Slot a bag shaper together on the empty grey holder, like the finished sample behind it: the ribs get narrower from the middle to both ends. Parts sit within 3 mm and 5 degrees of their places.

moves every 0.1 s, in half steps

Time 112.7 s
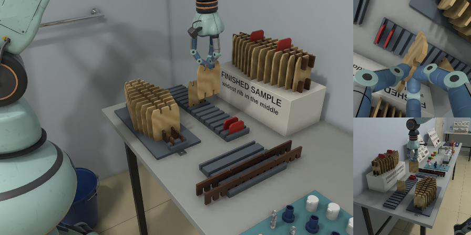C530 R518580468502600500448501585001t500489646i506505644m496505645e444479432

R415474448
R411494446
R412520448498500501500
R421542454
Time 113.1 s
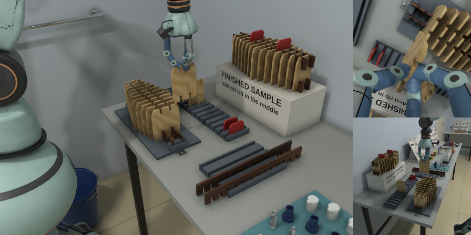C530 R497577456503600499448502585001t500489646i506505644m496505645e429469424

R444568467
R465586479498500501500
R481578487
R487558492
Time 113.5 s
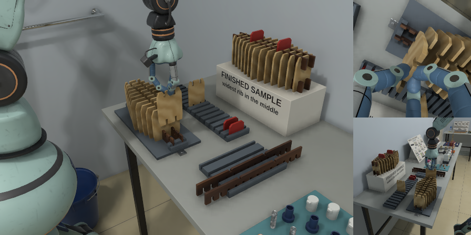C530 R488593450502600499448502585001t500489646i506505644m496505645e430470425

R492530496
hold
R500500500
hold
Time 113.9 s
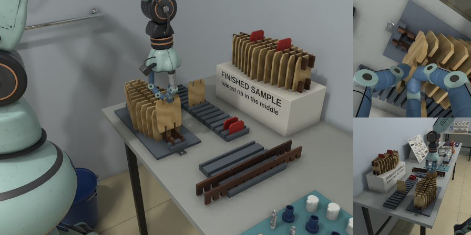C530 R487597450502600499448502585001t500489646i506505644m496505645e432471426

R500502500
R500514500
R501526502498500501500
R501530502
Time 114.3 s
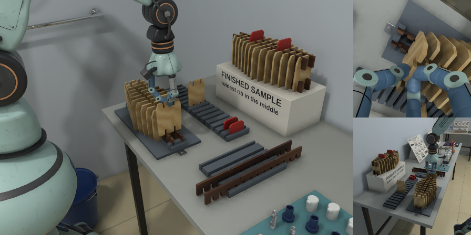C530 R488601450502600498448503585001t500489646i506505644m496505645e435472427

R500528500
R500524500
R500520500
R500516500
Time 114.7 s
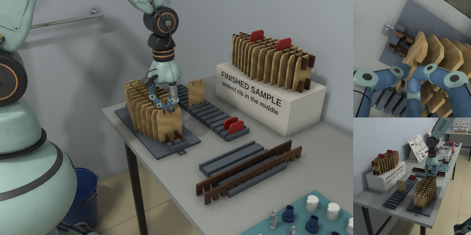C530 R488606450501600498448503585001t500489646i506505644m496505645e438474429

R502512499
R502506499503500500500
hold
R499500498500500500500
